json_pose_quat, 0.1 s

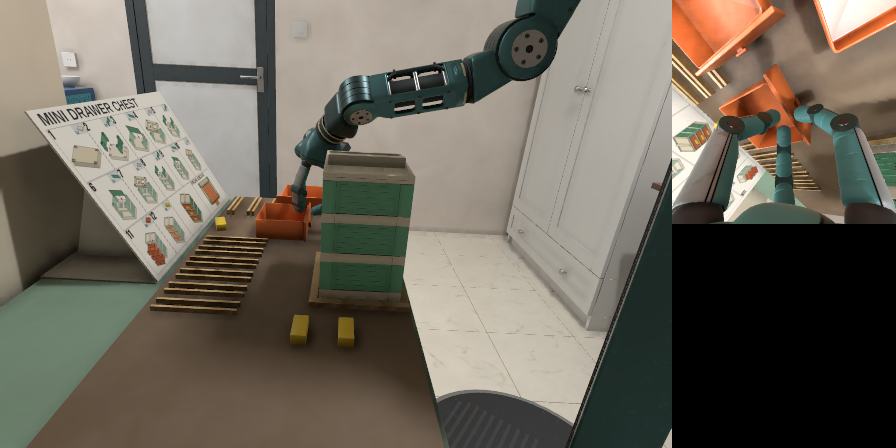R 483 224 74, 20 16 -97, -91 38 -13, 17, tips 0 -14 152, 20 11 152, -12 7 152. Base. Camera -42 783 345, 57 -73 -38, -77 -63 5
{"arm": {"position": [0.483, 0.224, 0.074], "rotation": [0.131, -0.555, 0.821, 0.010], "gripper": 0.017, "thumb": [0.000, -0.014, 0.152], "index": [0.020, 0.011, 0.152], "middle": [-0.012, 0.007, 0.152]}, "base": [0.000, 0.000, 0.000]}

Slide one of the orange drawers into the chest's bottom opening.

{"arm": {"position": [0.484, 0.224, 0.060], "rotation": [0.129, -0.556, 0.821, 0.007], "index": [0.020, 0.012, 0.152]}}
